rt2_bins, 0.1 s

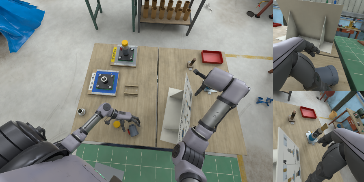R 621 -128 317, -13 -4 -99, 94 -33 -11, 96, tips 15 -12 123, 26 105 124, 5 106 125, -16 106 122, -40 102 103. L 240 97 75, -30 -68 -66, -80 56 -21, 95, tips 15 8 124, 25 -101 125, 5 -102 125, -11 -40 66, -27 -38 60. Base. Camera 206 32 924, 30 21 -93, 57 -82 0

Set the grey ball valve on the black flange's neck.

0 128 128 128 128 128 128 0 128 128 128 128 128 128 128 128 128 128 128 128 128 128 128 128 127 123 128 128 128 38 128 127 128 128 129 128 128 128 128 128 128 128 128 128 128 128 128 128
